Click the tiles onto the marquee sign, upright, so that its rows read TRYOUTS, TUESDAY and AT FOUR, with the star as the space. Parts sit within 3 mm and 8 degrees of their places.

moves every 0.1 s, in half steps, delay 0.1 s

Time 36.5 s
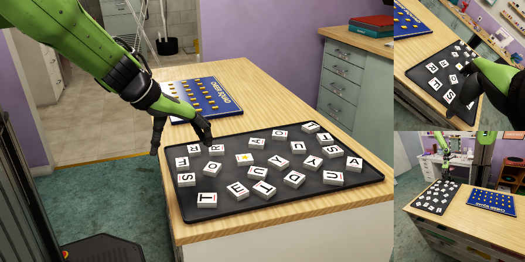C528 R484589402500600500593500537096t515488623i521606624m504606625r487607622e441489344

hold
E491499
E468496
E435491
E401486
E375483
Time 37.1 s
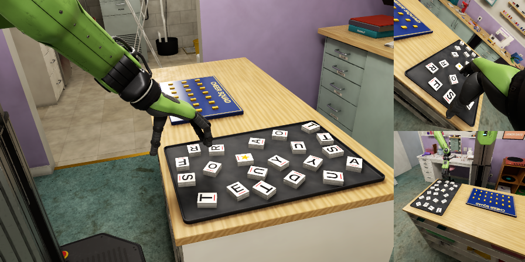C528 R484589402500600500593500537096t515488623i521606624m504606625r487607622e441489344

E362481
E364482
E379484
E407488
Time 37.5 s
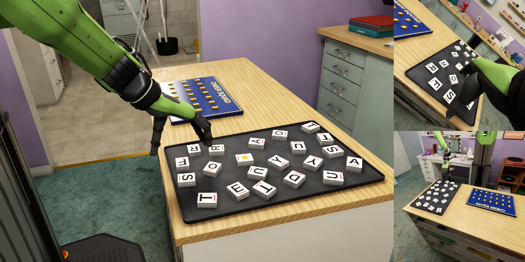C528 R484589402500600500593500537096t515488623i521606624m504606625r487607622e441489344

E443492
hold
hold
hold
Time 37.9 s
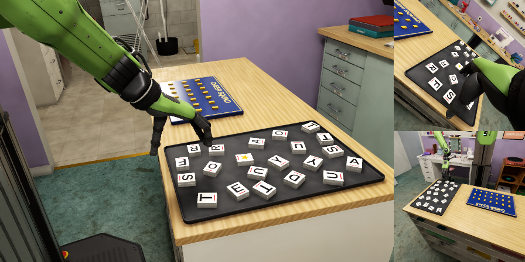C528 R484589402500600500593500537096t515488623i521606624m504606625r487607622e441489344

hold
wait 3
Ri499500500m500493500r500499500
Ri497500500m500467494r500480501
Ri495500500m501445473r501448487
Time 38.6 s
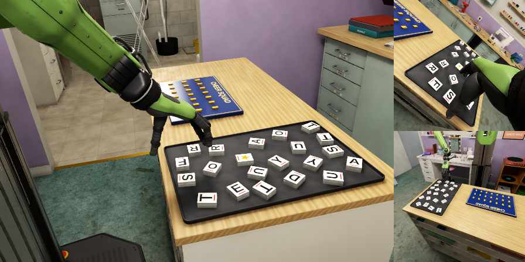C528 R484589402500600500593500537096t515488623i521606624m504602625r487605622e441489344

Ri495500500m502449457r502437457
Rm502472461r502458447
Rr502486461
Rm500497492r501499486
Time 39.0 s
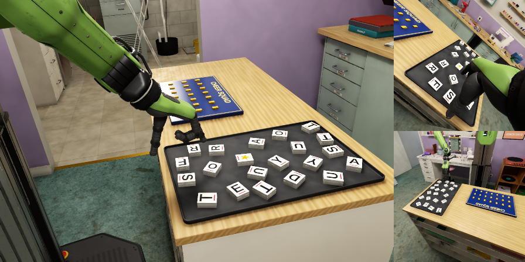C528 R484589402500600500593500537072t515488623i515605624m506544582r489540576e441489344

Rm500500494r500500495
hold
hold
hold
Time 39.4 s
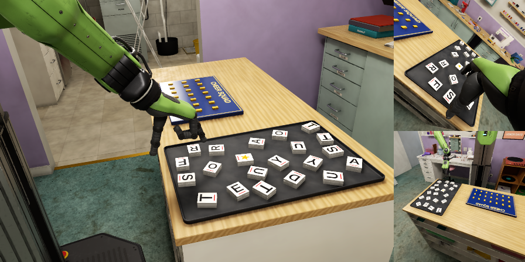C528 R484589402500600500593500537072t515488623i515605624m506544574r490540567e441489344

hold
R532492481499512490500t500502501i500494502
R563484459498524480500t500510502i500484502
R571480450496528476500t500512501i500484501
R568480447496530479500t500513501i500489500
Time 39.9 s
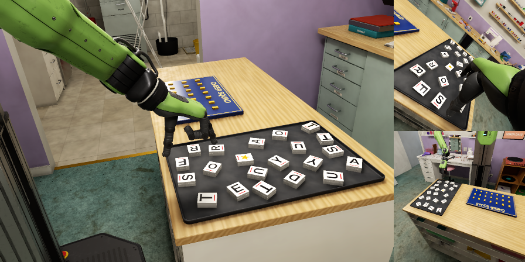C528 R495586395511599497597490524058t515495624i515591626m506544574r490540567e436494342

R562482446498532480500i500491499
R558484448498532480500i500495500
R552486448499532482500t500503498i500495500
R547488447499534484500t500507499i500496500
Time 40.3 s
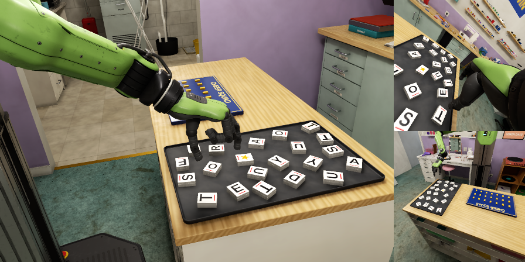C528 R508583384523597492597476501044t515504625i515583625m506544574r490540567e429503340

R542492449500536486500t500510500
R539496454502536487500t500502500i500496500r500500499
R534502460504536490500t500507500i500490499m500500498r500500498
R531506465507536493500t500499500i500499500m500499500r500500499
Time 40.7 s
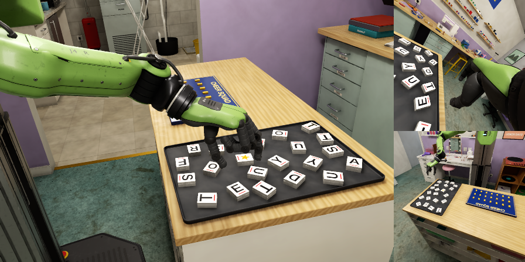C528 R515582374529595487592469478035t515511625i515579625m506544574r490540566e424514342

R528512471507536496500t500507500i500495500m500500499
R525518479510536499500t500501500i500505501m500500501r500500501
R520522492513534502500i500504500
R518528505514534503500
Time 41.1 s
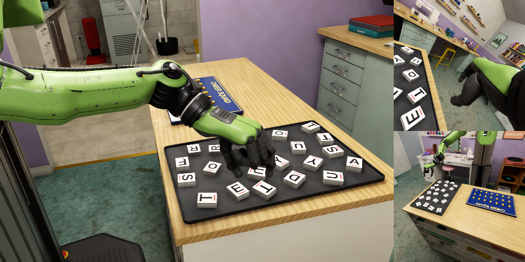C528 R520586369527595487582470452030t515515625i515577626m506544573r490540566e422531350

R515534522517532509500
R515538539518528510500
R515538557521524513500
R514534567522522515500
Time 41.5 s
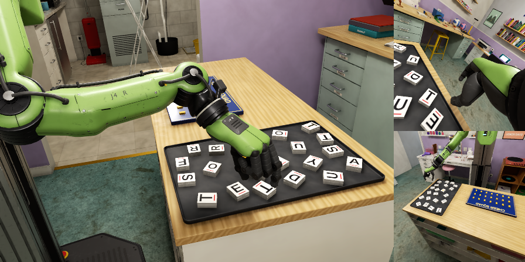C528 R524595377517599496570486430032t515515625i515580625m506544574r490540566e429550369

R510520548514514509500
hold
R499500501500500500500
R497500497
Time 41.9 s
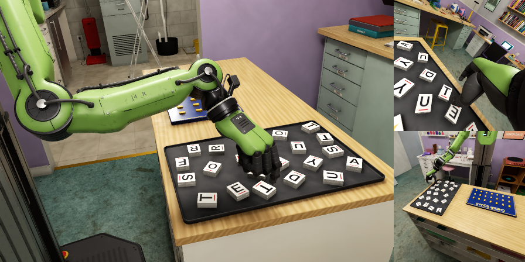C528 R525598384512599502566493425032t515515625i515580625m506544574r490540566e432553376

hold
hold
R511514512504498502500
R519528517506498503500
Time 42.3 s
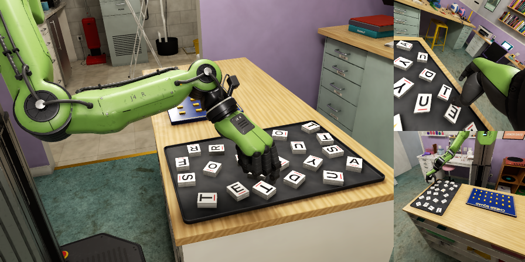C528 R525598384512599502566493425032t515515625i515580625m506544574r490540566e432553376

R519534517507498502500
R515534513504498502500
R507530507504498502500
R501526501t500504500i500496500
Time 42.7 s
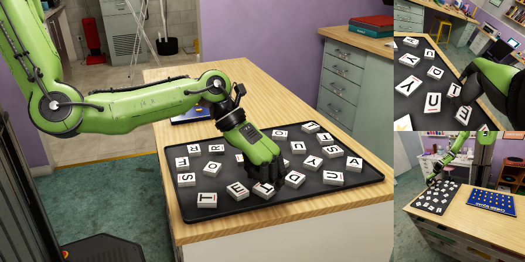C528 R529605387510599507567498426032t515515625i515580625m506544574r490540566e435555381

R499524499503498500500t500505500i500495500
R500520500t500505500i500495500
R500512500t500505500i500495500
R500502500t500504500i500496500
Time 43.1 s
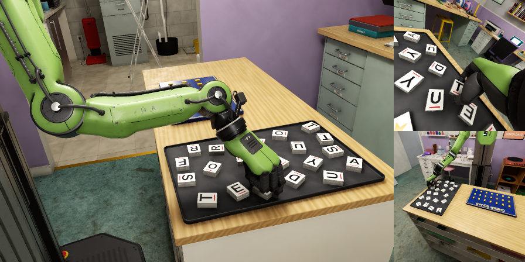C528 R529610387510599508568500427025t515519625i515575625m506544574r490540566e434556383

Rt500504500i500496500
Ri500498500
R500492500t501509498i501491498m500500498r500501498
R500482500t501515496i502485496m500500497r500500497
R500470500497502500500t501517496i502483496m500500497
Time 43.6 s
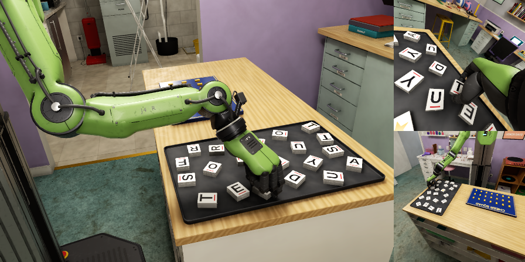C528 R529610388510599508568499427022t515521625i515573625m506544573r490540566e434556383

R497460506496500498500t501518496i502483496m500500497r500500497
R488458536497486497500m500500497r500500497
R474464569499472496500m500500497
R454478585499466499500m500500497r500501497
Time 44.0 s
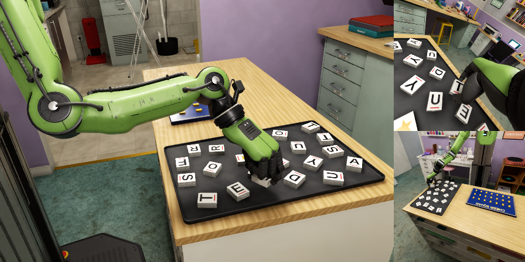C528 R528602390511599507570497429020t515522624i516572625m506544569r490540562e434556381

R436492586500464503500
R427496583500466503500m500500497r500501497
R430492575500468503500
R456494547500480503500m501500497r500501498
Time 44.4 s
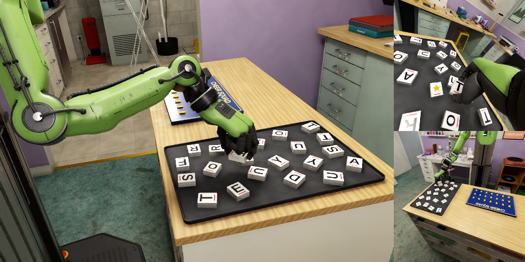C528 R515598408509599508586497449020t515522624i516572625m506544566r490541559e423560382

R485498519
R500502506t502517496m500501498r500501499
hold
hold
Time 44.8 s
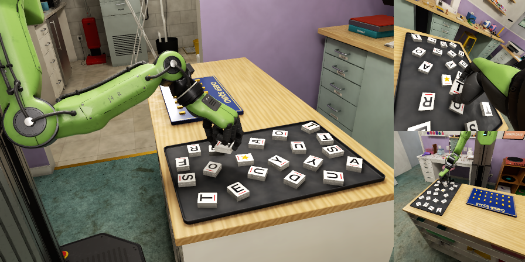C528 R510597414507599509590497457021t515522624i516572625m507544563r490542557e419562384

hold
B500500503
B500500512
B500500526
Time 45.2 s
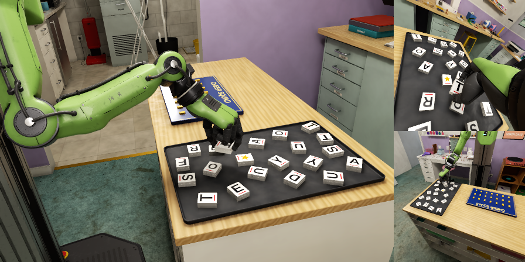C528 R510598414507599509590498457021t515522624i516572625m506545562r490543556e419562384

R500500503 B500500539
B500500551
B500500561
R501498502 B500500568
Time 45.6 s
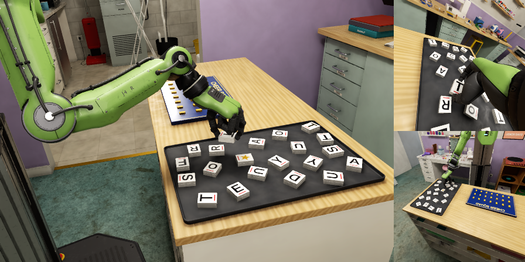C528 R513598429506599510594498467021t515522624i516572625m506545562r490543556e426562390

B500500573
R499500503 B500500576
B500500577
B500500574
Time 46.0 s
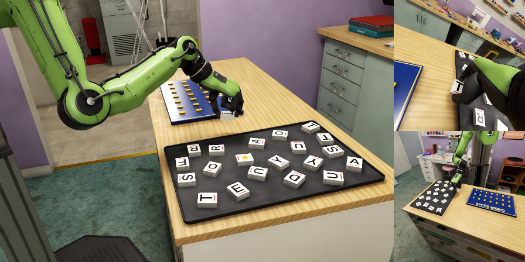C528 R514598465503599511600498491021t515522624i516572625m506545562r490543556e441562408

B500500569
B500500562
B500500554
R500500498 B500500543
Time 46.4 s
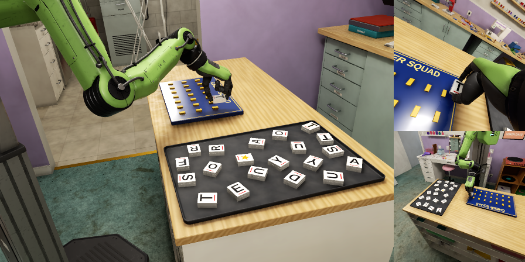C528 R509598493501599511599498511021t515522624i516572625m506545562r490543556e448562422

B500500530
R500500498 B500500516
hold
R500500498
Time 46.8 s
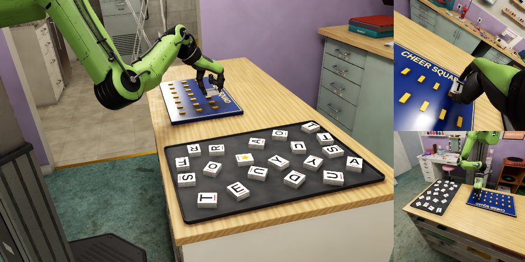C528 R506598504500599511598498518021t515522624i516572625m506545562r490543556e450562426

hold
hold
hold
R497518506500498502500
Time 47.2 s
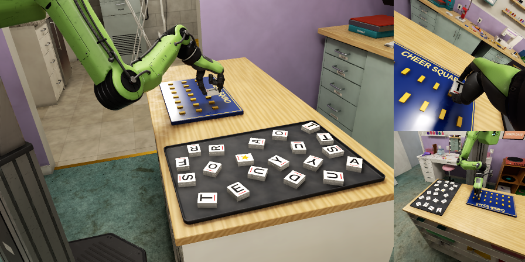C528 R506598503500599511598498518021t515522624i516572625m506545562r490543556e450562426

R495534509501496504500
R497532506503498504500
R498524502
R500518500
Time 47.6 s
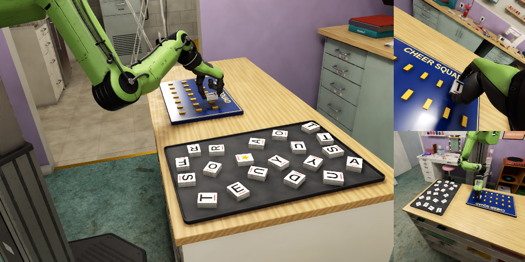C528 R505603505498599512598499520021t515522624i516572625m506545562r490543556e448563427

R500514500t502513497i501488497
R500510500502500500500t501504499i500496499
R498508500t500499500i500501500
R498506500500500500500t499498500i500502500
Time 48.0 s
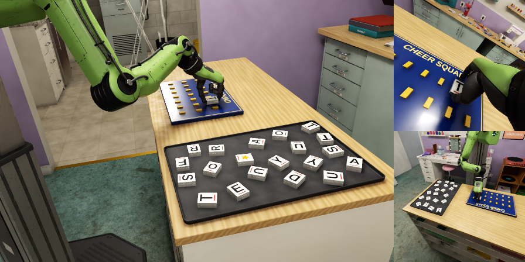C528 R505606505498599513598500520022t516522624i516572625m506545562r490543556e447563427

R498504500t499498500i500502500
hold
R500498500t500499500
R500484500
